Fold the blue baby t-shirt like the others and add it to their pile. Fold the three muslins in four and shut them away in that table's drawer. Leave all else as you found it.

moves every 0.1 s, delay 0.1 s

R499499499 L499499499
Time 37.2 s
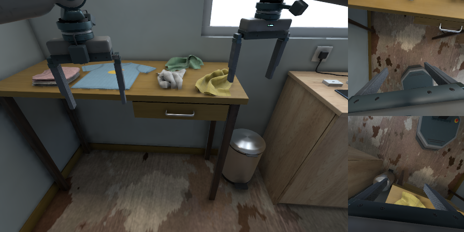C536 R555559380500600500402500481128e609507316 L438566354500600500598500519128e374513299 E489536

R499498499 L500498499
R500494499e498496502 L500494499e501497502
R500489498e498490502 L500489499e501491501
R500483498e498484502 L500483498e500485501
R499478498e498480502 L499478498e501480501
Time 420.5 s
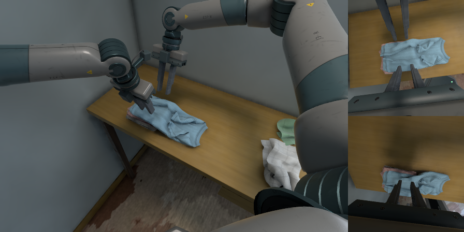C549 R483619384482594472586501449031e566534360 L469619359516595527586500449031e383542302 E476549

R539502474 L541502475
R539504474500500499500 L542504475
R540508473 L542507475
R539509474 L541509476
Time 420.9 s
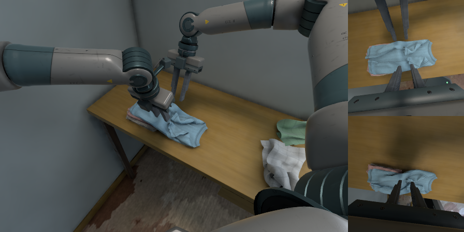C549 R497620375482594472586501449031e581533356 L483620350516595527586500449031e393542306 E476549

R537511475 L539512478
R534513476 L537513479
R530515478 L533515481
R526516481 L529516483
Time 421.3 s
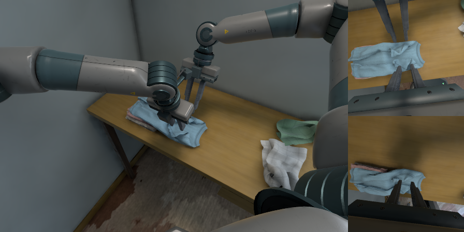C549 R509624367482595473586501448031e594535350 L497624343516595527586500449031e404544311 E476549

R520519484 L523520487
R515522487e510509495 L518522490
R510522491e505508498 L512522493
R506519493e502508500 L508519495
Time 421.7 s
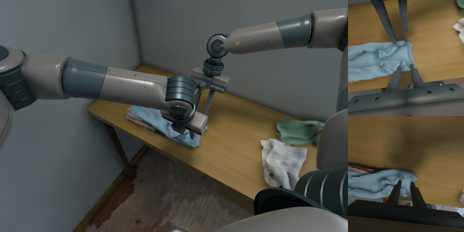C549 R517631362483595472586501448031e601539346 L506631339516595527586500449031e412549313 E476549

R503512495e500507501 L504512497
Re499503501 L502506497
R500501499
hold
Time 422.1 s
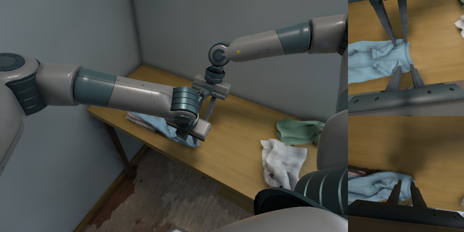C549 R519636360483594472586500449031e602541346 L508636338516595527586500449031e415552313 E476549

hold
hold
R500502498 L500502500
R499505498501500501500 L500505500501500501500
R499508497 L501508501
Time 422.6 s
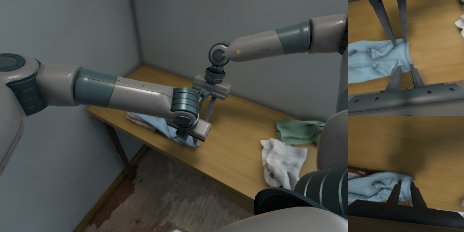C549 R519637360483595472586501449031e602541346 L508636338516595527586500449031e415553314 E476549

R499509497501500502500 L501510501501500502500
R499510497501501502500 L501511501
R499511497501501502500 L500511501501500502500
R498510497 L500511501
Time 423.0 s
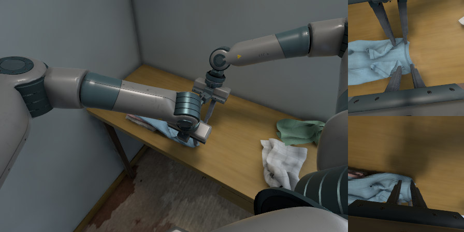C549 R519640360481594473585503448031e603542346 L508640338514595528586502449031e417554314 E476549

R498509497501500501500 L500509501502499501500
R498505498501500501500
R499502498501500501496 L500502500501500500496
L499500500
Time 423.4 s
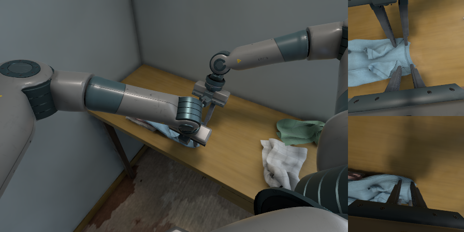C549 R518643359479594474585505448029e603544346 L509643339513595530586504449031e418556314 E476549

R498501499500500500496 L498500500500500500496
R498501500 L497500500
R497500500500500500496 L497500500500500500496
R497500500 L497500501
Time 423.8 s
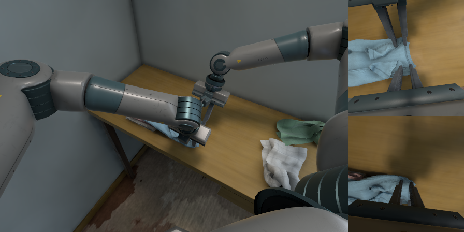C549 R518643360479594475585505448019e603544346 L508643339513595530586504449019e418556314 E476549

R497500500500500500495 L497500501500500500496
R497500501 L497500501
R497500500500500499496 L497500500500500500496
R497500501 L497500500
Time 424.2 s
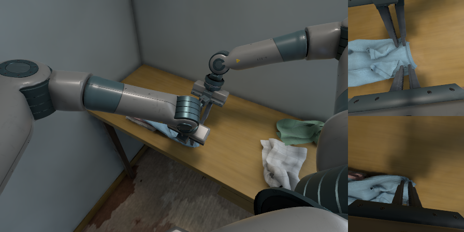C549 R517643360478594475585506448011e603544346 L507643340513595530586504449012e417556314 E476549

R497500501500500500494 L496500500500500500494
R496500501500500500495 L495500501500500500494
R496501501 L495500501
L496500501
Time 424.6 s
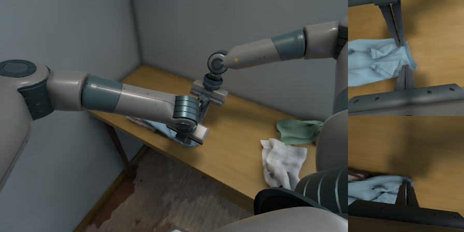C549 R516643361479594475585505448004e601544347 L506643340513595530586504449001e416556314 E476549

hold
hold
hold
L499495500500500500508
L500490499500500500533
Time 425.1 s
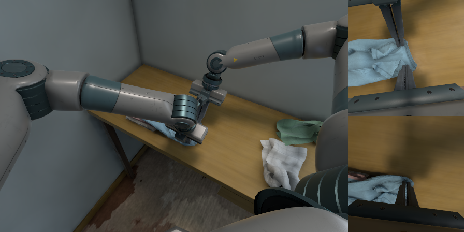C549 R515643361479594474585505448004e601544348 L506643341513595530586504449001e416556314 E476549

L502487498
L504488496
L504492496
hold
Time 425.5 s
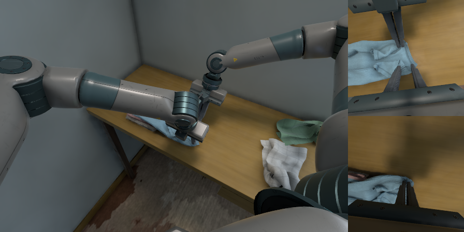C549 R515643361479594474585505448004e601544348 L506640340513595530586504449034e416554314 E476549

hold
hold
L500502500
L500505500500500501500
L500508500500500502500
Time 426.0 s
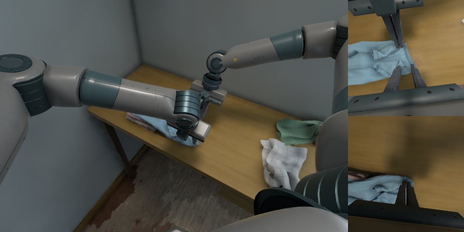C549 R515643361479594474585505448004e601544348 L507639340513595529586504449034e417553314 E476549

L500509500
L500509500500500502500
L500508501
L499506500
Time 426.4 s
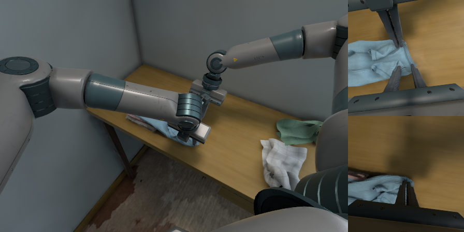C549 R515643361479594474585505448004e601544348 L507642340511595529586506449034e418555314 E476549

L499503500500499501495
L498502500
L498502500500500500490
L497502500500500500500
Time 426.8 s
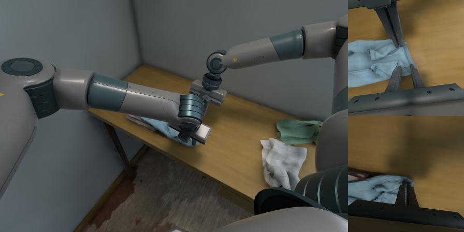C549 R515643361479594475585505448004e601544348 L507643341509595529586507450030e420555315 E476549

L497502500500500500497
L496502501
L496502501500500500496
L496502501
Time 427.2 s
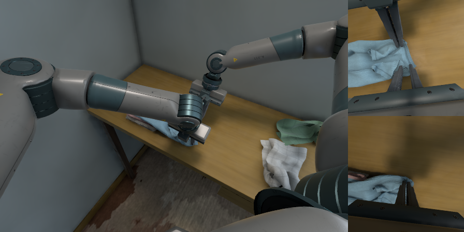C549 R515643361479594475585505448004e601544348 L507643341509595529586507450022e419555315 E476549

L496502501500500500496
hold
L497502501500500500495
L496502501
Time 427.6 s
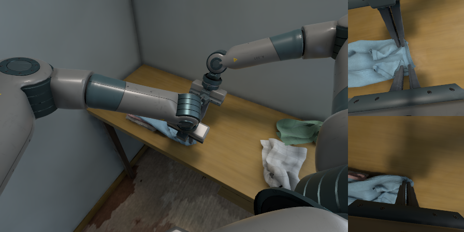C549 R515643361479594475585505448004e601544348 L506643342509595529586507449015e418555315 E476549

L496502500500500500494
L495502501500500500495
L495502501
hold
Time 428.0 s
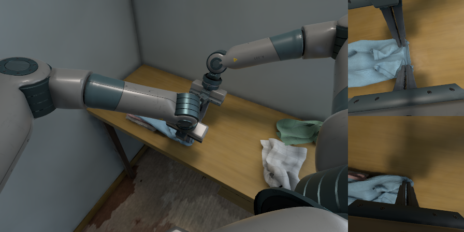C549 R515643361479594475585505448004e601544348 L505643342509595530586507450004e418555314 E476549

hold
L498502500
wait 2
R497492500 L496493500
R494484501 L494484500
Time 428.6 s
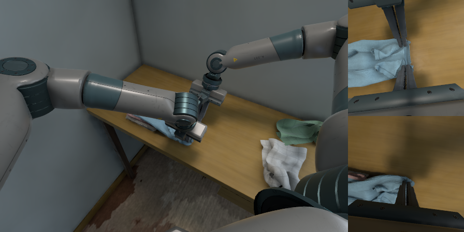C549 R515643361479594475585505448004e601544348 L504643343510595529586507449004e417555314 E476549

R493476501 L492475500
R493475500 L492473499
R496481499 L495480499
Re497493501
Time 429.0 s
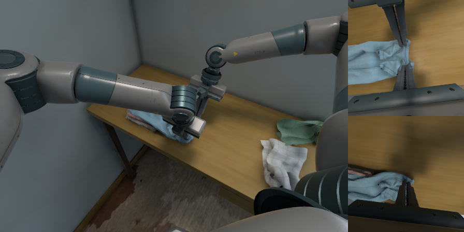C549 R514637361479594475585505448004e601542347 L502637343509595529586507450003e414550313 E476549

R499496499 L500496499
hold
hold
hold
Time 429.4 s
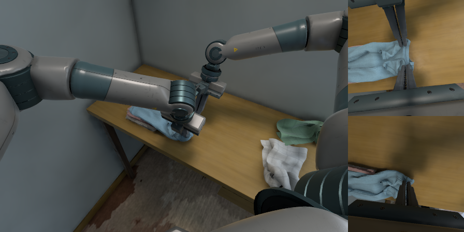C549 R513634362479594474585505448004e600540347 L502634343509595529586507450003e414548313 E476549

hold
R498496499 L498496499
R497492500 L496492500500500499500
R495487502500500499500 L494487501
R493483503 L493483502499500499500
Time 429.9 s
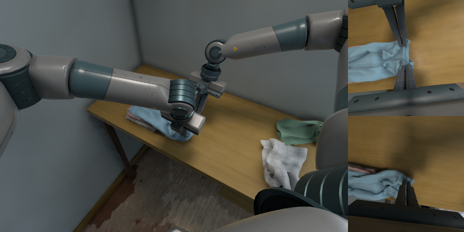C549 R513633362479594475585505448004e600539347 L501633343510595529586507449003e413548313 E476549

R491480504 L491480504499500499500
R489478505500500498500 L489478505499500499500
R487477506 L487477506499500498500
R484476507500499498500 L484477506
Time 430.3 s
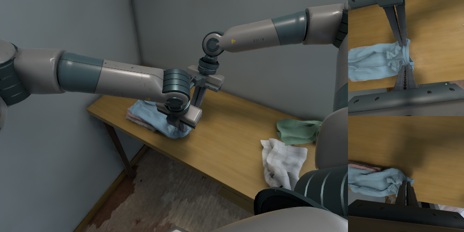C549 R510627364480595474585504448004e598536348 L499627345511595528586505449003e410544312 E476549

R483477508500499498500 L483478507499501498500
R482478509499499498500 L482478508499501497500
R481478510499500497500 L480479510498501497500
R479479511499500497500 L478479511498500496500
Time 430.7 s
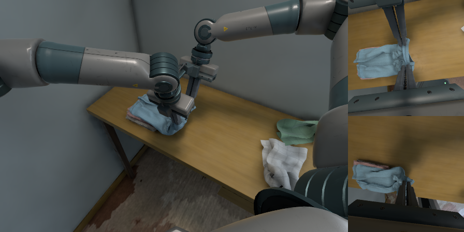C549 R505620367483595474586501449004e591532351 L493620347513595527586502449003e403540310 E476549

R477481511499500497500 L477481511498500496500
R477484512499499497500 L476484511498500496500
R476488512499499497500 L476488512498501497500
R476492513498499497500 L476493512498501497500
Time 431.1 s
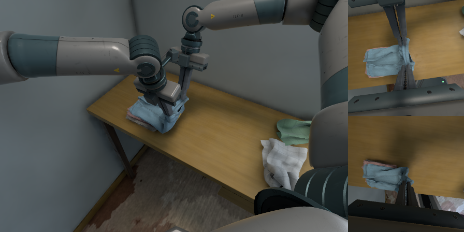C549 R498614371486595472586498449004e582529354 L486613352518595525586497449003e394539307 E476549

R475496513498500497500 L475497513498501496500
R474499514498500497500 L474499513498501496500
R473500513499500497500e459501510 L473500514498501496500
R473501514499499497500e455502510 L473501514498500496500
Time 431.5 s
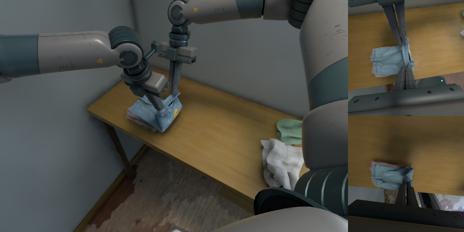C549 R489612376490595469586493450004e570528358 L478612356522595522585492448003e387541303 E476549

R474502513499499496500 L473503513498500495500
R474503513498499496500 L474503513498500495500
R475505513498500496500 L474505513497501495500
R475507512498500497500 L475507513497501496500
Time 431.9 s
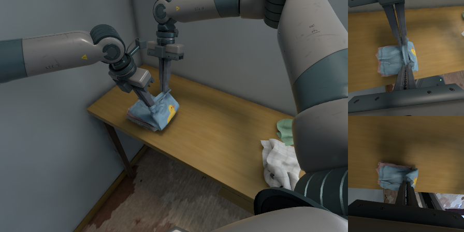C549 R481613381494594467586488451004e556529361 L469613362527594519584486448003e381545300 E476549

R476511512499499497500 L476511512497501496500
R477513511499499496500 L477514511498501496500
R479515510499499496500 L479516510498501495500
R481516509499499496500 L481516509498500496500
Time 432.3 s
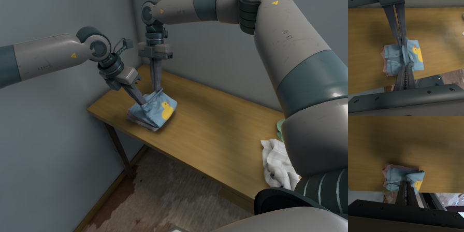C549 R473617386498593464586483452004e542534362 L461617366532593515582480447003e377551298 E476549

R485516507499499497500 L485516507498500496500
R488515505499500498500 L489514506
R492512504499500498500 L492513504499500498500
R494510503 L494510502500500498500
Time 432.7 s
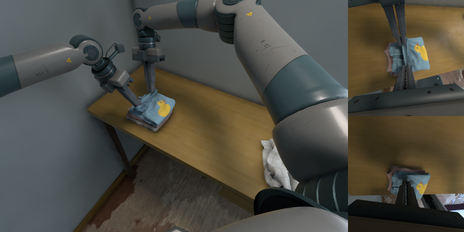C549 R467622389502593462586479453004e531539362 L455623369537592512581475447003e375557296 E476549

R496506501 L496506500
hold
L499500499500500500500
L500499499
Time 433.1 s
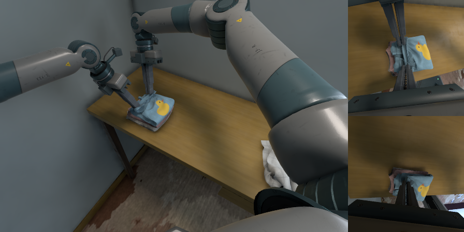C549 R465625390504592462585477453004e527542362 L454626370539591512580473447004e374559296 E476549

hold
hold
hold
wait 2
L501498499
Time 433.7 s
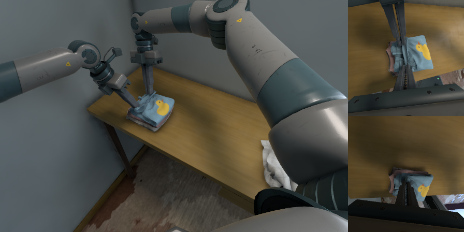C549 R465625390504592462585477453004e527542362 L454626370539591512580473447004e374559296 E476549

hold
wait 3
R496500502501500501500 L495500501501500503500
R491502505502500503500 L490501504503499505500
R488503507503501504500 L487502506504499507500
